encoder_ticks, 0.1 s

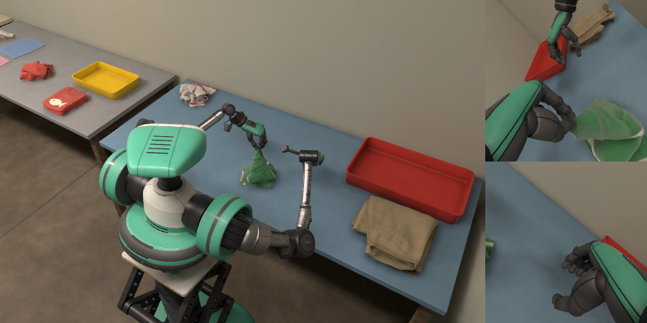R joints 46 31 -23 93 35 -74 18, 634 -205 135, 10 10 -99, 99 13 11, 45, tips 15 17 124, 21 77 125, 4 77 125, -12 77 122, -28 79 109. L joints 64 17 -36 72 72 -77 -40, 610 25 165, 4 -16 -99, -32 93 -16, 0, tips 18 -39 124, 21 -52 126, 8 -52 126, -12 -47 122, -28 -49 109. Torso joints 235. Base. Camera -497 -650 1296, 60 41 -68, 55 -84 -3
2575,2395,1781,3106,2448,1208,2247,45,15,17,124,21,77,125,4,77,125,-12,77,122,-28,79,109,2775,2238,1643,2862,2872,1169,1597,0,18,-39,124,21,-52,126,8,-52,126,-12,-47,122,-28,-49,109,235,0,0,2048

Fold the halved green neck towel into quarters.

2582,2377,1768,3095,2433,1206,2261,45,15,17,124,22,77,126,4,76,125,-12,77,122,-28,80,109,2745,2262,1646,2886,2844,1197,1638,0,22,-81,99,19,-25,112,5,-39,118,-12,-47,122,-28,-49,109,235,0,0,2048
